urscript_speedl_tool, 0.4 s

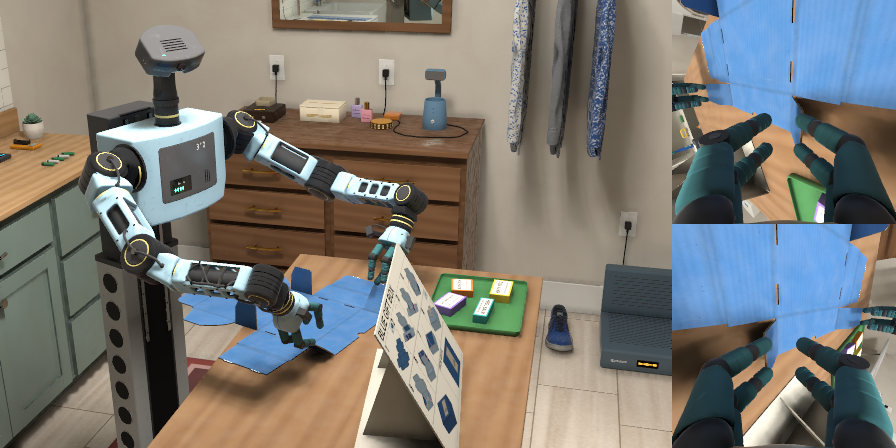R -71 909 1718, 36 75 55, 41 -66 63, 24, tips 19 -20 131, 19 21 131, -19 21 131, -19 -20 131. L 101 909 1981, -36 76 -55, 42 66 63, 24, tips 19 19 131, 19 -21 131, -19 -21 131, -19 19 131. Base. Camera 1842, 0 36 93, 100 1 0

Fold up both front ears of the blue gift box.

speedl(in_tool([0.000, 0.082, 0.055, 0.00, 0.00, 0.00]), a=5) # right
rq_move(206) # right
set_thumb([0.000, 0.000, 0.001]) # right
set_index([0.000, 0.000, 0.000]) # right
set_middle([0.000, 0.000, 0.000]) # right
set_ring([0.000, 0.000, 0.000]) # right
speedl(in_tool([0.000, -0.081, 0.052, 0.00, 0.00, 0.00]), a=5) # left
rq_move(206) # left
set_thumb([0.000, 0.002, -0.001]) # left
set_index([0.000, 0.000, 0.000]) # left
set_middle([0.000, 0.000, 0.000]) # left
set_ring([0.000, 0.003, 0.000]) # left
set_base([0.000, 0.000, 0.000])
